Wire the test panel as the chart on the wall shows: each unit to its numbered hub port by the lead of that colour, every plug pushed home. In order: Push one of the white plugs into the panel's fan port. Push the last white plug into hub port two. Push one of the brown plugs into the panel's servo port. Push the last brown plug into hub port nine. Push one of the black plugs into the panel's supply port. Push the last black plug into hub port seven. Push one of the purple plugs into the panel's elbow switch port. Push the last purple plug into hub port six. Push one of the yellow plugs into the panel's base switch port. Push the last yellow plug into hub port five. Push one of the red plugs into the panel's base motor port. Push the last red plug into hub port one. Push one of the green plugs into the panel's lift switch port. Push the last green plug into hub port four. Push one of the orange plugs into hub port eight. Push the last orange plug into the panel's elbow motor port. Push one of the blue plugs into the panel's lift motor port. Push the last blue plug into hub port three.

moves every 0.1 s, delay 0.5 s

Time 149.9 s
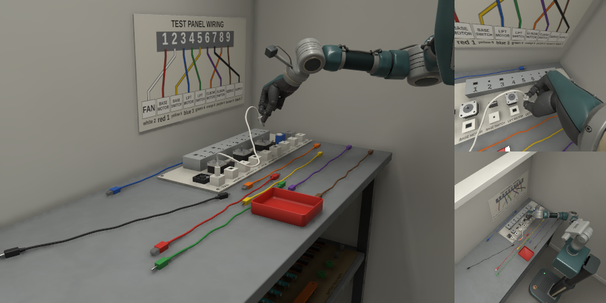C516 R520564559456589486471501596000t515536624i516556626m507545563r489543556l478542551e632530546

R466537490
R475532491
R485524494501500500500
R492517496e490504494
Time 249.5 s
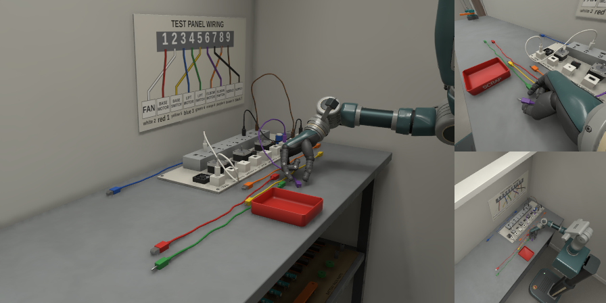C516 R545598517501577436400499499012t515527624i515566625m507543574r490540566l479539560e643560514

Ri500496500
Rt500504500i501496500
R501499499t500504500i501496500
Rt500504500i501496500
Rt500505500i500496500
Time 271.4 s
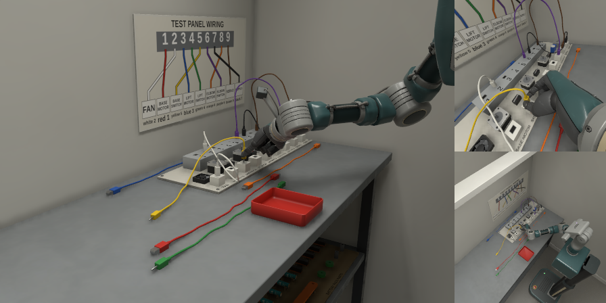C516 R513588540433570523533501594001t516536624i516557626m507545562r490543555l478542550e616551529

Rt502519493i504481492
hold
Ri503480492
R500504499501501499500t502520492i499479491
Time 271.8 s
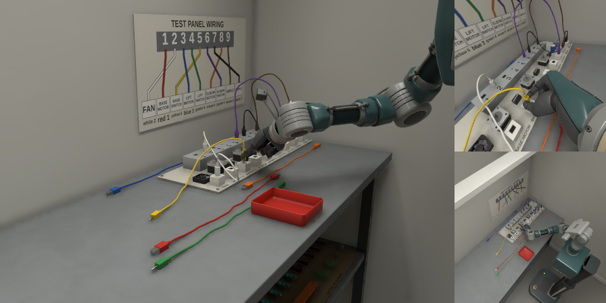C516 R513589540432570523533501594000t516536624i516557626m507545563r490543555l478542550e616552528

R500507500502500499500t502521492
R500508499502500499500t502520492
R500509497501500499500
R500510498
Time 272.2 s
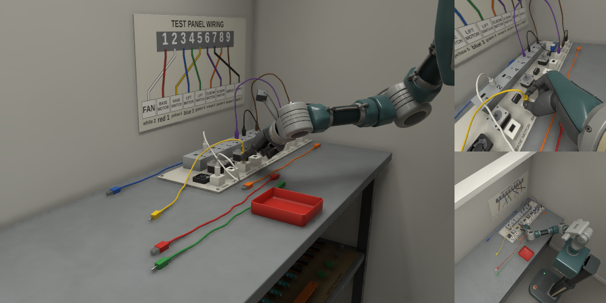C516 R513589539433570522533501595000t516536624i522556626m507545563r490543555l478542550e616552528

hold
R500507498500500499500
R500508498t500520493
hold
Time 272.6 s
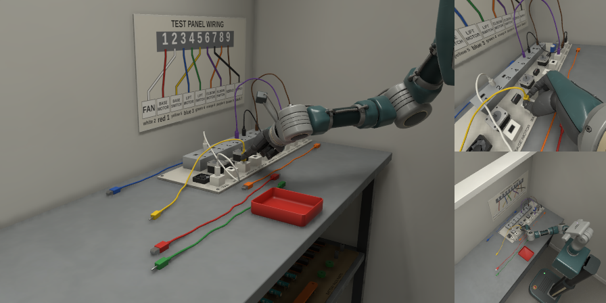C516 R513590540433570525533498594000t517536624i516557626m507545563r490543555l478542550e615552527

R500508498
hold
hold
R500504498t500510497i502489496
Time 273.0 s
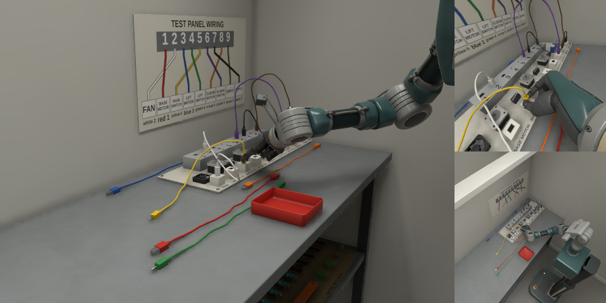C516 R513591540433570526533498594000t517536624i516557626m507545563r490543555l478542550e615553527

R500500498t500499500i500499500
R500498499i500501500
R500497499t500499500i499502500
R500497498t500499500
Rt501498500i500503500
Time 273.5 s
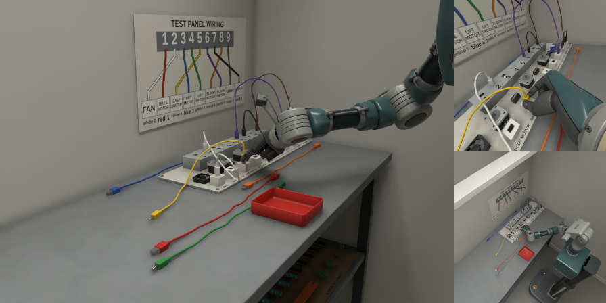C516 R513591540433570525533498594000t517536624i516557626m507545563r490543555l478542550e615553527

Rt499494499i499507499m500498503r500498504l500498503
Rt499495500i500506500m500499503r500499503l500499503
Rt498497500i499504500m500499507r500498507l501498506
R501498498t499498500i500502500r500499504l501499503
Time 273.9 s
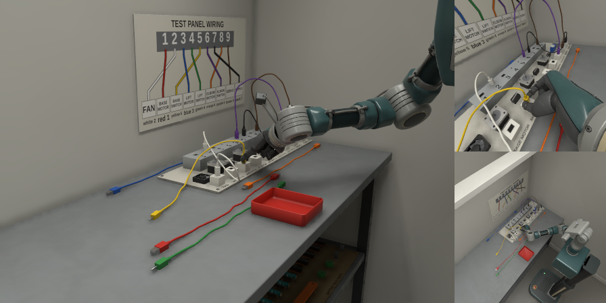C516 R513590540434571525533498594004t517533625i516559626m507545563r490543555l478542550e615553527

R507492496t499499500l501498504
R514485493500499500500m500500502r500500502l501499503
R517477487499497499500m500500502
R516472479499493498500m500500502r500500502e512491511
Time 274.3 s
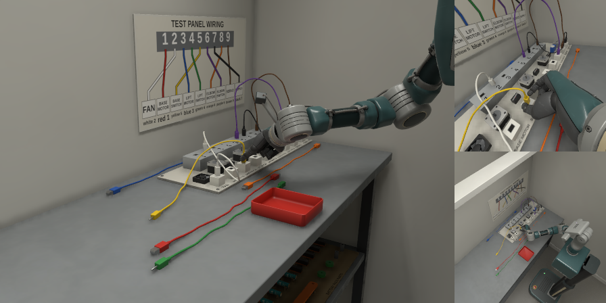C516 R513590540434571525533498594011t516528624i515565626m507544566r490541559l478540554e615552527

R505471465499485496500m500500502r500500502l500500501e505489512
R493472454498478494500m500500502e495491509
R485476450499475493500r500500502e486493506
R481480450499474493500m499500502e480493504
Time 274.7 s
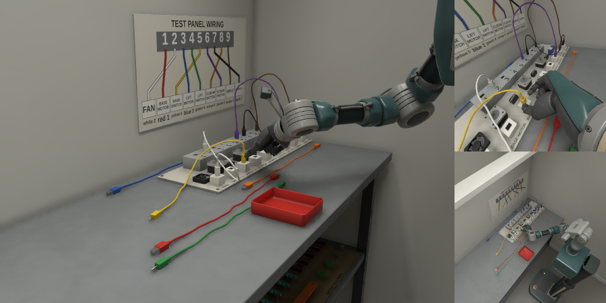C516 R518584537433571523531498595013t515527624i515566626m507543571r490541563l479539558e619551529

R477484452500474493500e476493502
R474488455501473493500e473493501
R469496460501473493500e471492500
R464503464502473493500e468491498
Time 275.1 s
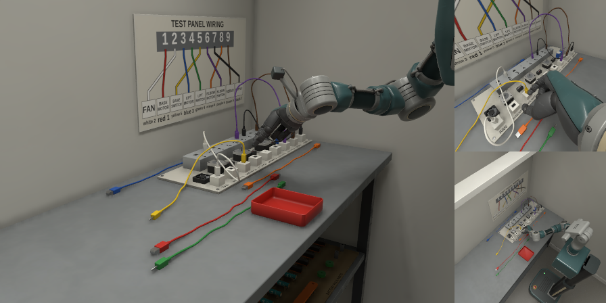C516 R517572518436577503502499600013t515527624i515566626m507543573r490541565l479539559e617548533

R458509469503474494500e466490495
R454515472504474494500e465489493
R451519475504473495500e462488490
R450522477505474496500e461487487
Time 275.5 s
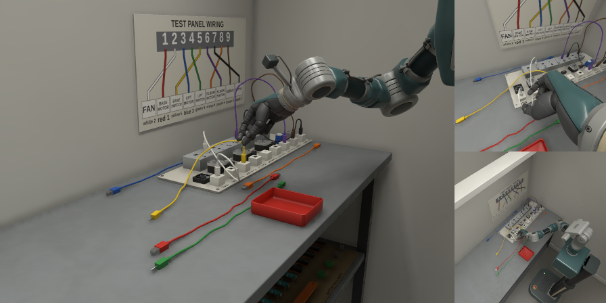C516 R506568498448583480463500593013t515527624i515566626m506543574r490540566l479539559e605545533

R452522478505475496500
R456521479505476497500
R465520484505480498500
R476518489504484499500
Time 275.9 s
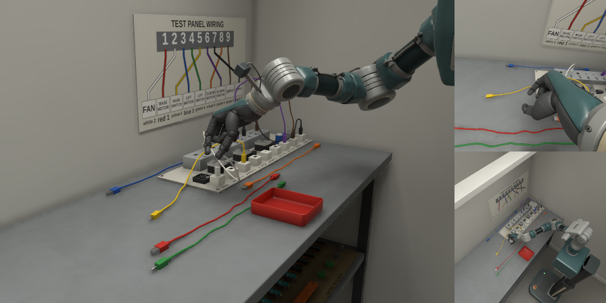C516 R487574485468589468429500571013t515527624i515566626m506543574r490540566l479539559e589540529

R488516495503489499500
R496514499502493500500
R500509500
hold
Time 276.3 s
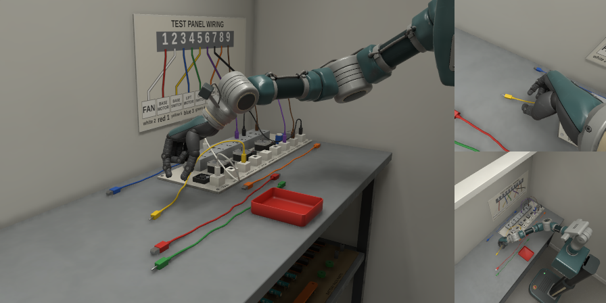C516 R468584476485593466409500542013t515527624i515566626m506543574r490540566l479539559e573534521

R500500499500500500500
hold
hold
R500502496497501501500
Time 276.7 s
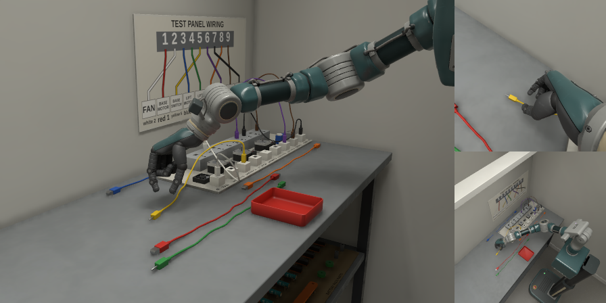C516 R465589475490594467405500530013t515527624i515566626m506543574r490540566l479539559e569534518

R498505493492501503500
R497509490487502504500
R496512488484503505500e505512493
R496514487484503506500
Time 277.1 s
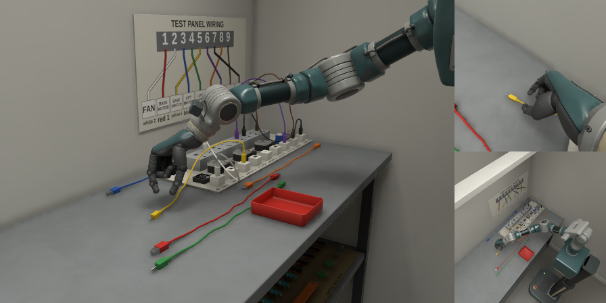C516 R465589475490594467405500530013t515527624i515566626m506543574r490540566l479539559e569534518

R496515488486503506500
R498515492491502504500
R499513496496501502500
R500508498
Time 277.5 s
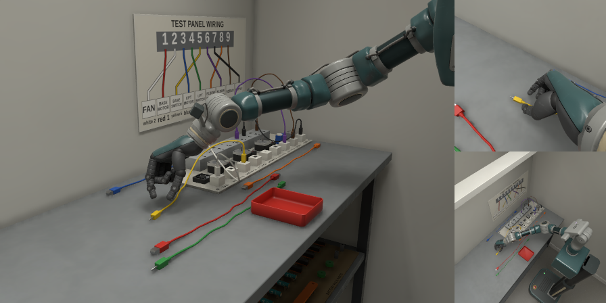C516 R463593471484586452405501533013t515527624i515566626m506543574r490540566l479539559e571538516

R501503499
R501501499t499500500
hold
Rt499502500i500497500
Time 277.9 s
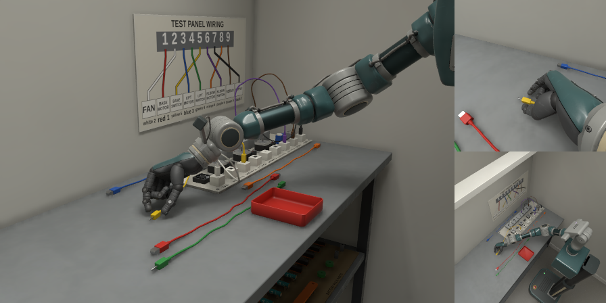C516 R462599467478577440406500535013t515527624i515566626m506543574r490540566l479539559e573543512

R501500499t499505500i500495500
R501499498
Rt499505500i500494500
Rt499505500i500494500
R501499499i500494500
Rt499505500i500494500
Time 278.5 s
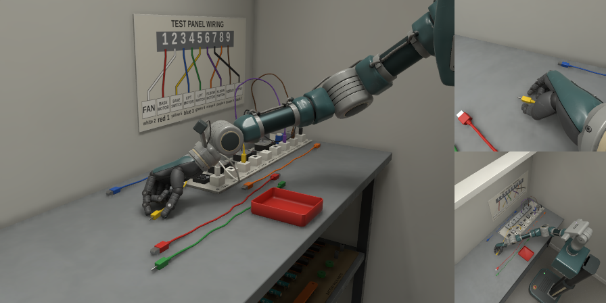C516 R462599467477577440406500535010t516529624i516565626m506543575r490540566l479539559e573543512

Rt500503499i501496499
Rt500508497i501492496m500500498r500500498l500501499
Rt501513495i502487494m501500497r500500497l501500497
R501499498t501510497i502491497l501501497
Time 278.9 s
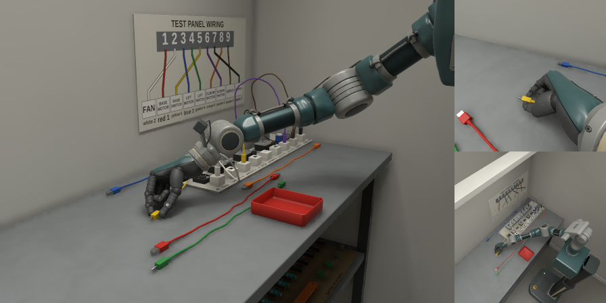C516 R462599467477577440406500535002t516534625i516559626m506543575r490540566l479539559e573543512

R501495498t501506499i501495499m500500497r500500497
R500491499m500500497r500500497l500500498
R500492499m500500497l500500498
Rm500500497r500500497
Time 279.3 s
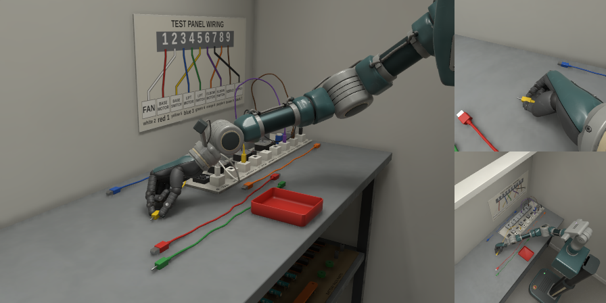C516 R462599467477577440406500535001t515534624i516557625m506543573r490541565l478539558e573543512

hold
Rm500500497r500501498l500501499
hold
hold
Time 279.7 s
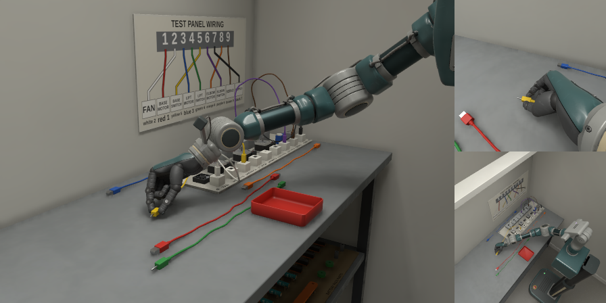C516 R462597467477577440406500535001t515535625i516558626m506544570r490540561l479539555e573542513

R501491500t501509497i501490497m500501499r500501499
R503481501502499499500t502512496i502487495m500501498r500501498l500501499
R507471506507497498500l500501498
R512463511511495496500t502515495i503484494m500500498r500501498e500477525
R517453518516494495500t502518493i503482493e499467531
R520447521519493494500t502521492i503480492m500500499e498461531
